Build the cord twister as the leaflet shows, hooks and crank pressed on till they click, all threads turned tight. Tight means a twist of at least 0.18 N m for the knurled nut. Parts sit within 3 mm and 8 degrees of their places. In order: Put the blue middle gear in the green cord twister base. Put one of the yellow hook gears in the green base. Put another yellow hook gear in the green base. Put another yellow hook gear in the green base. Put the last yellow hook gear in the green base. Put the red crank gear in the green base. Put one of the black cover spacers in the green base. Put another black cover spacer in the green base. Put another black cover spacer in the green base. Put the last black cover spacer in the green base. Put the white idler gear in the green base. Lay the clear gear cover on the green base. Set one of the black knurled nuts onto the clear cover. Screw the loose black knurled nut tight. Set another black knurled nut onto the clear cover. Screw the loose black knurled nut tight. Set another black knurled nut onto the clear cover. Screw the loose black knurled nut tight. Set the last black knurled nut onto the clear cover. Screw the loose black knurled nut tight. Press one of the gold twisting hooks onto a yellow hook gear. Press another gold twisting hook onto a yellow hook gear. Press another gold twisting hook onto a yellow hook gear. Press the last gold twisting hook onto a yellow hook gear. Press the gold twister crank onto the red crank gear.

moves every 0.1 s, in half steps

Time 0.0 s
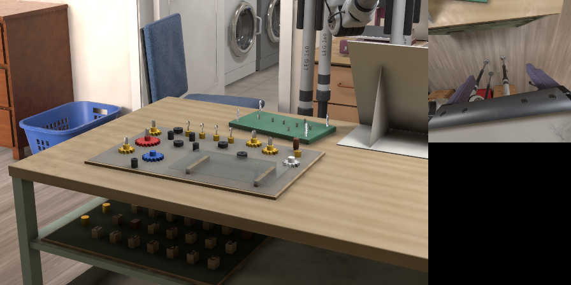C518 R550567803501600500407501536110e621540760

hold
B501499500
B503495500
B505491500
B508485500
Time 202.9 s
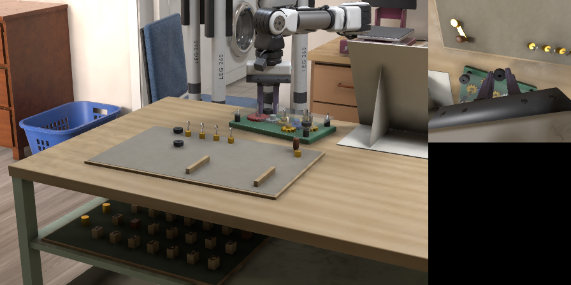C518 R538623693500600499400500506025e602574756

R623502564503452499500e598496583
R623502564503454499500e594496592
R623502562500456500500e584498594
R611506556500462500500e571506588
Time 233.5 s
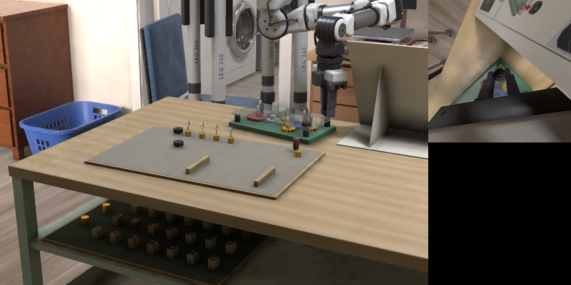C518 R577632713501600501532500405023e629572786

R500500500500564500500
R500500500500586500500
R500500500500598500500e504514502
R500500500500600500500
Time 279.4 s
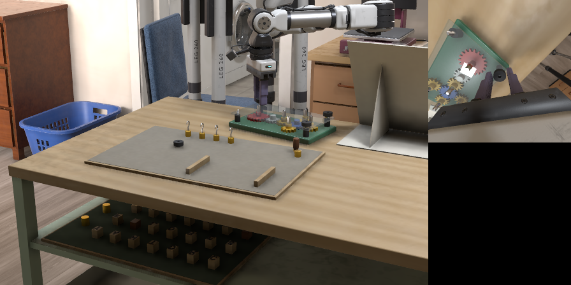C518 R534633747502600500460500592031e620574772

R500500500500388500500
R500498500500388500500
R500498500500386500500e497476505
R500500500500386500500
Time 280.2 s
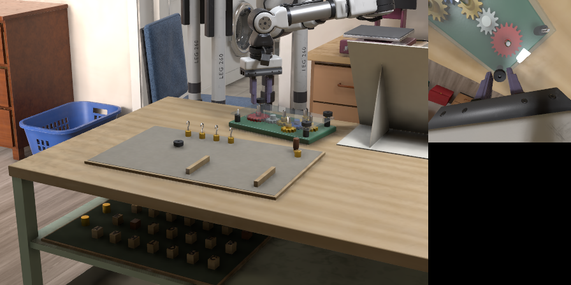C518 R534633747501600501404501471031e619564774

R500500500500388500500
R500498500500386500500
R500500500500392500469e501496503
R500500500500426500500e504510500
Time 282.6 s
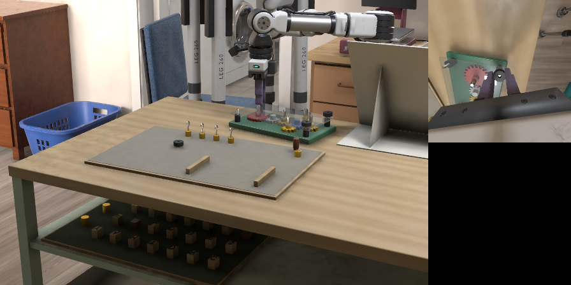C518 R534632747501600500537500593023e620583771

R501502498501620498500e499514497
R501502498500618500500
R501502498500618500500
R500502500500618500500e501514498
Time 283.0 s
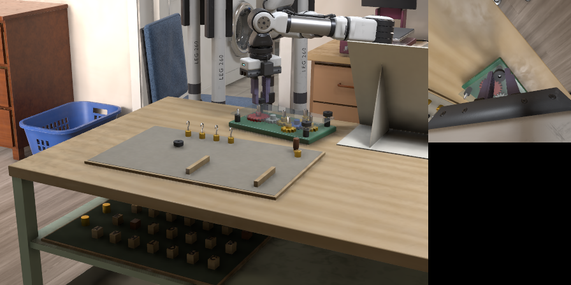C518 R534633747501600499593499536023e620587771

R500502500500618500500
R500502500500618500500e500500500
R501502498501618498500e504482502
R500502500501618498500e502482501
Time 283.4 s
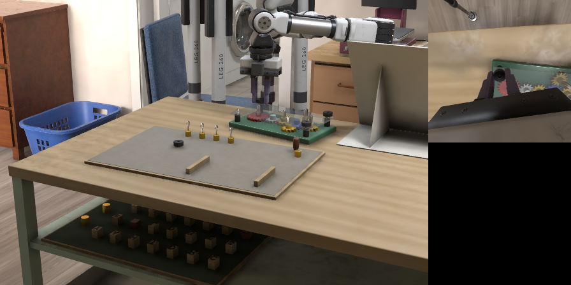C518 R534633747501600499591499458023e620587771

R500502500500612500510
R500502500500578500508
R500502500500540500500
hold
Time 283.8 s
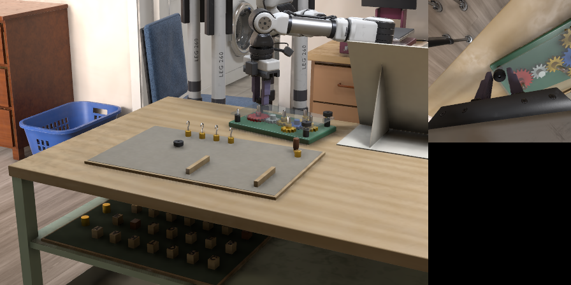C518 R534633747500600500554499416033e620587771

hold
R500500500500500500500
hold
hold
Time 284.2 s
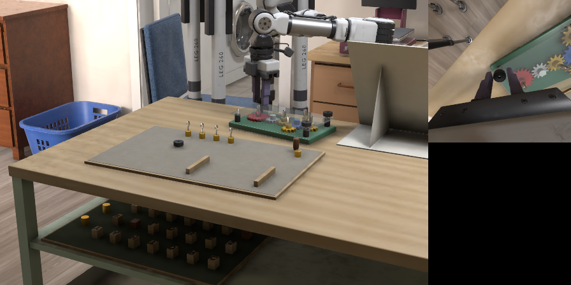C518 R534633747500600500553499415031e620587771

hold
hold
R500498500500456500500
R500498500500410500500e500486500
R500500500500386500500
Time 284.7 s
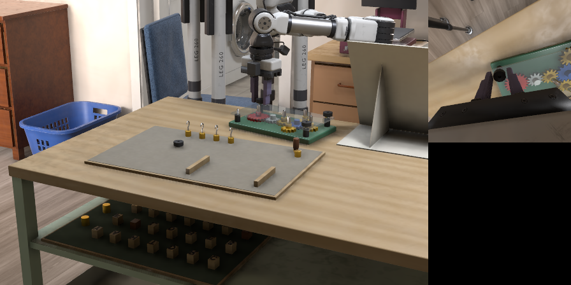C518 R534633747501600500581499441031e620587771

R500500500500384500500
R500500500500384500500e500486500
R500500500500384500500
R500500500500384500500e499476502
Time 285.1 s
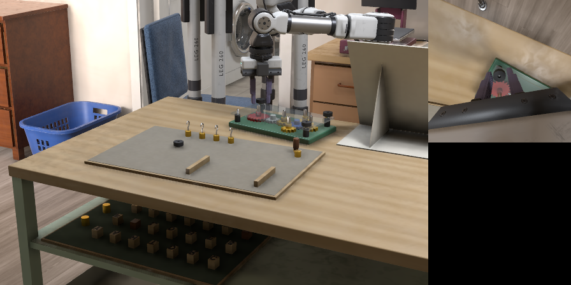C518 R534633747501600500599499517031e620584771

R500500500500384500500
R501500498498382499500
R499498497498382499500e498478499
R500500500500384500500
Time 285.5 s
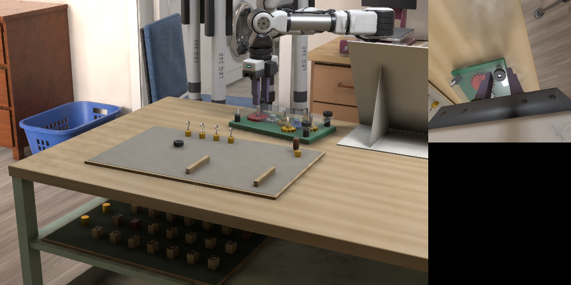C518 R534633747502600499556499583031e620580771

R500500500500384500500
R500500500500384500500e501478503
R500500500500384500500
R500500500500384500500
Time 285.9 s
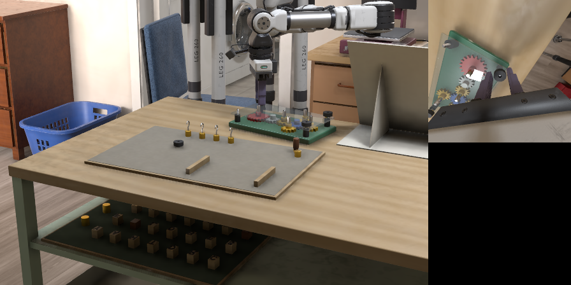C518 R534633747502600500480500598031e620575772

R500500500500384500500e501482503
R500500500499384502500
R500500500499384502500e499474506
R500500500500384500500
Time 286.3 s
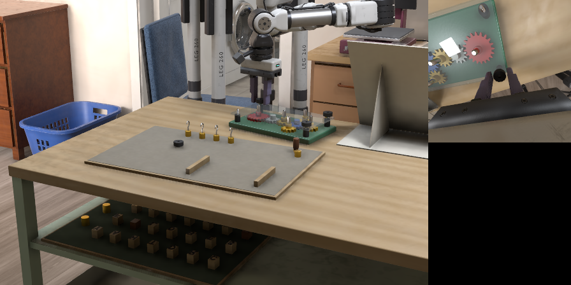C518 R534633747501600501416501554031e620572772

R501498498500384500500e497470505
R500500500500384500500
R500500500500390500469e499474506
R500500500500422500500
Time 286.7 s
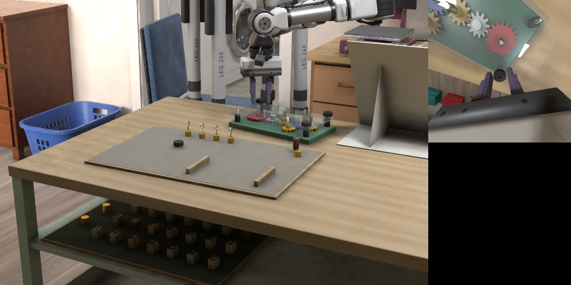C518 R534633747501600501402501480031e619567773

R500500500500464500500
R500500500500504500500
R500500500500534500500
R500500500500570500500e504516497
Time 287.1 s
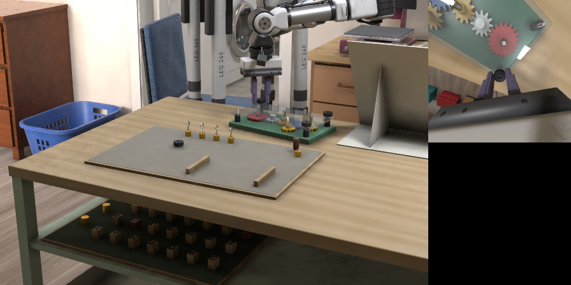C518 R534633747501600501401501487025e619566773

R500500500500598500500
R500500500500612500500e502522496
R500500500500614500500
R502500501500616500500
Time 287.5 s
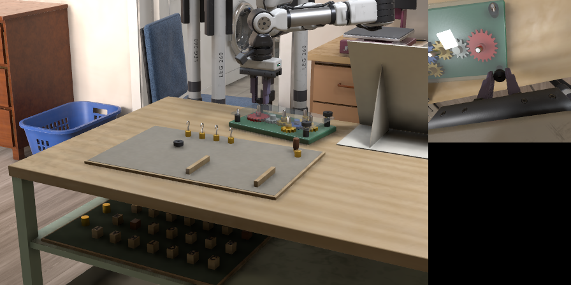C518 R534633747501600500419501559025e620571772

R502500501501616498500e502520496
R502500501501616498500
R502500501501616498500e500518496
R502500501501616498500
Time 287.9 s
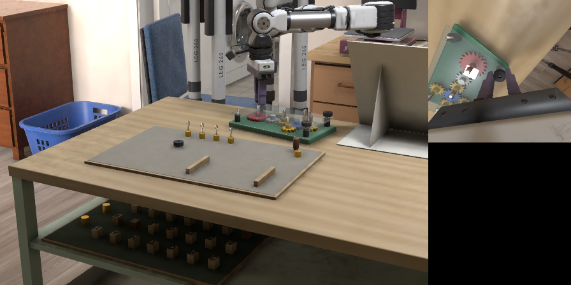C518 R534633747501600500486500599025e620576772

R503500499501616498500e500520496
R503500499501616498500
R503500499501616498500e501516498
R503500499501616498500
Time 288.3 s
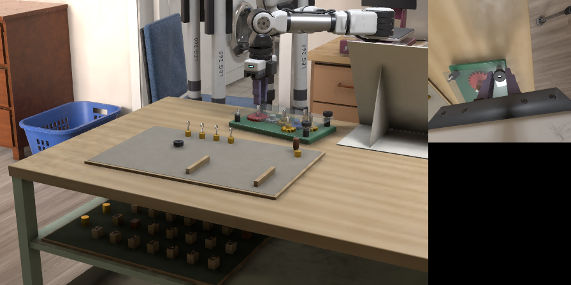C518 R534633747501600500561500579025e620580771

R503500499501616498500e500510500
R501500498501616498500
R501502498501616498500e499512497
R501502498500616500500
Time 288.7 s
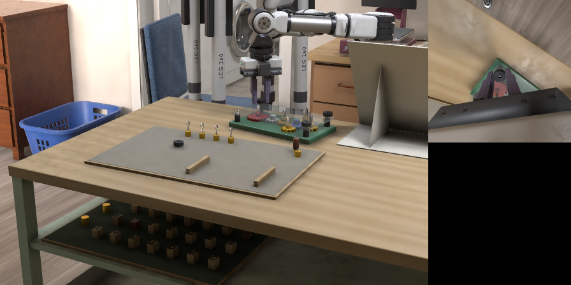C518 R534633747501600500599499512025e620583771

R501502498500616500500
R501502498500618500500e499512497
R501502498500612500500
R500502500500574500500
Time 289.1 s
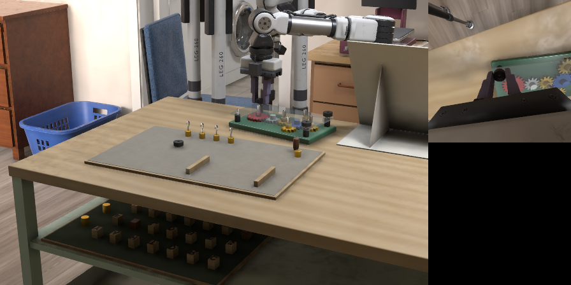C518 R534633747500600500584499446025e620586771

hold
R500500500500506500500
hold
hold
R500500500500502500514
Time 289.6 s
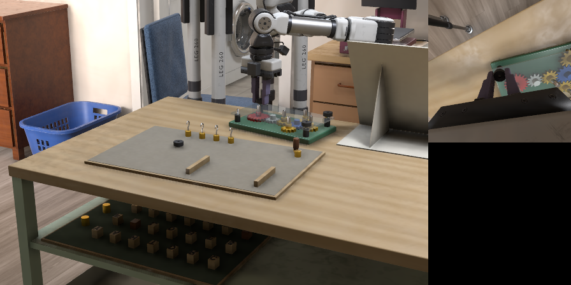C518 R534633747500600500576499435023e620587771

hold
hold
R500500500500500500500
hold
hold
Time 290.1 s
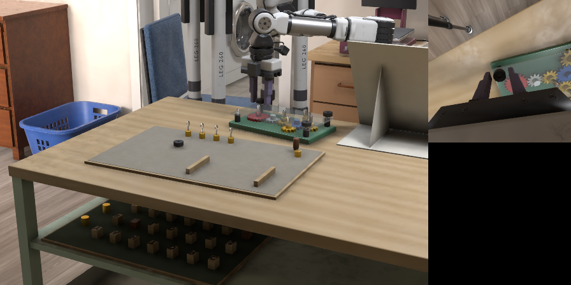C518 R534633747500600500576499435037e620587771

R498494499
R499482497500498500500
R486472482500482500500
R467470458500456500500
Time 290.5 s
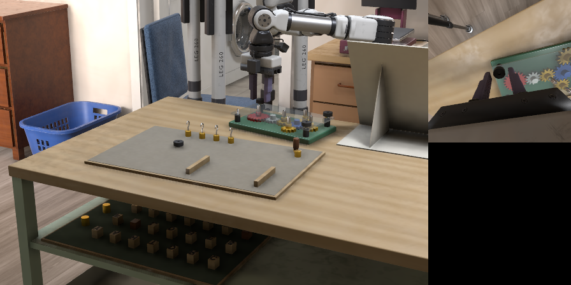C518 R533630746500600499579499438037e619585770

R445478437500432500500e442464444
R436488424500420500500e433466440
R435496421500414500500e429472443
R439500423500412500500
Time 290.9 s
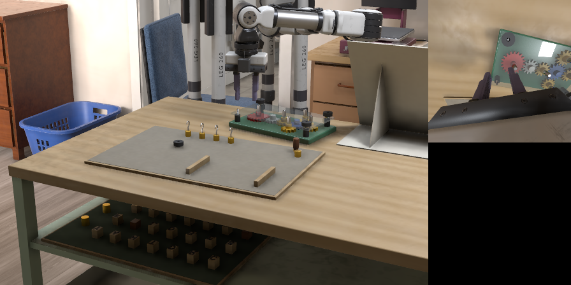C518 R523627734501600500597499477037e607579758

R440502426497412501500
R441502428497414501500
R443500429497414501500e431484463
R443500429500412500500e432486466
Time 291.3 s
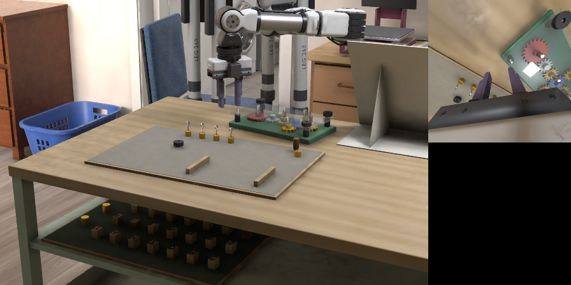C518 R511627719501600500593499536037e593577750

R443500429500412500500e428484469
R442500431499412502500
R442502431497412501500
R441500428498412499500
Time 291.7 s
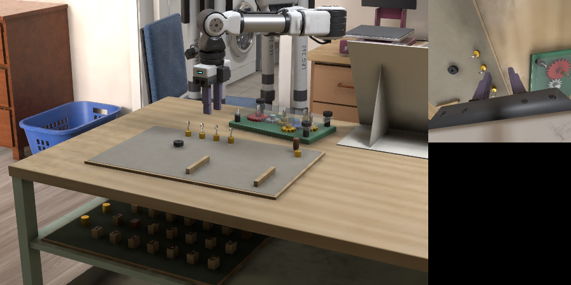C518 R498626704500600500549500587037e578575744

R438502425500414500500e409496478
R435504421499414502500e401496480
R437512422497416501500e400502487
R441528428498422499500e400512493
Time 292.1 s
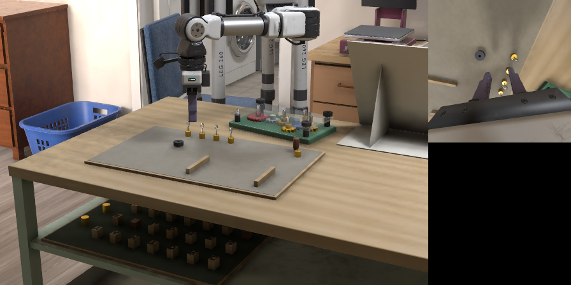C518 R485627688500600500492500600037e559575740

R452536442498440499500
R468532461498468499500
R484522477497488501500
hold
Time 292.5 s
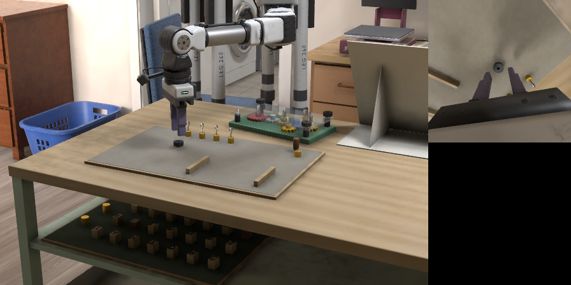C518 R478633680501600500464500593037e545578739

hold
R500500500500502500500
hold
hold
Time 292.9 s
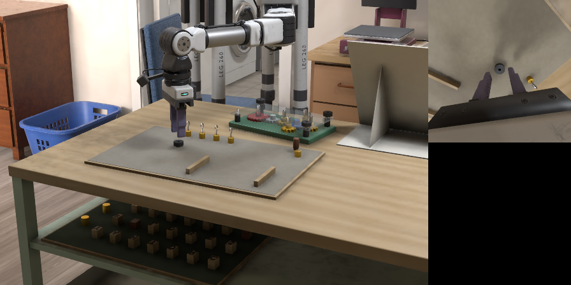C518 R478633679500600500465500594037e545578739

R500508500
R500514500
R500526500
R500534500502500501500
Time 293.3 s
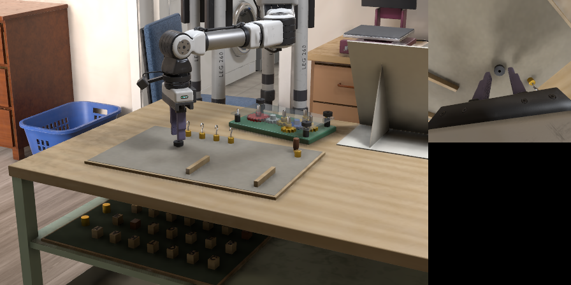C518 R478636679500600500465500594037e545580739

R500532500
R500522500500500500463
R500510500
hold
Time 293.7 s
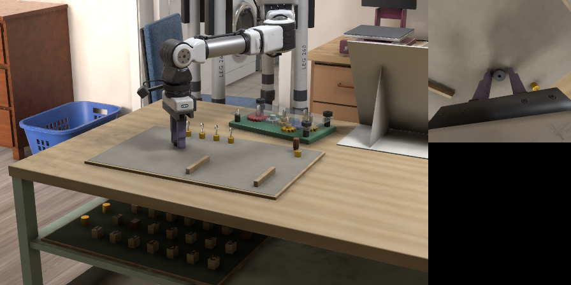C518 R478641679500600500465500594033e545582739

hold
hold
hold
R500498500
R500488500500494500500
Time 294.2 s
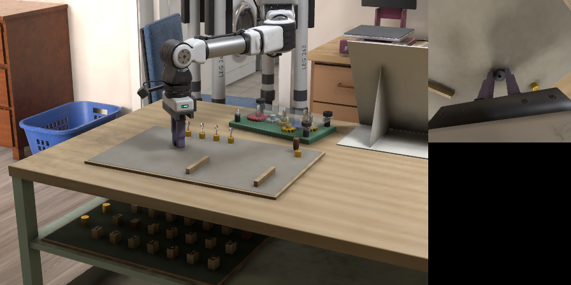C518 R478641679500600500465500594024e545583739

R502472501500484500500
R507450508500460500500e514468502
R516434518500438500500
R529438533500422500500
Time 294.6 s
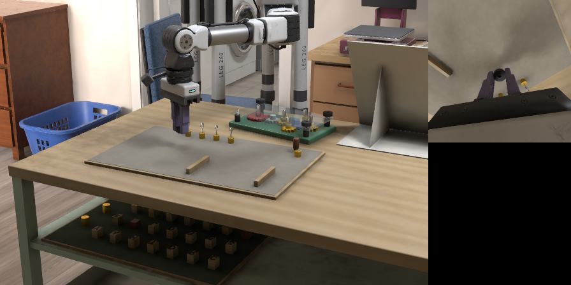C518 R480630682500600500438500578024e548577739

R540454547502416501500e573468505
R547476555502414501500
R550488559502414501500
R548496558503414499500e574488512
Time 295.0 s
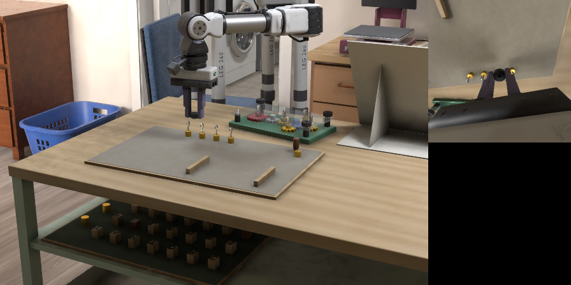C518 R488626691500600500407500537024e563573741

R548498558503414499500e570486515
R548500558502414501500e569482519
R548502558500414500500e569480523
R548500558500414500500e565478526
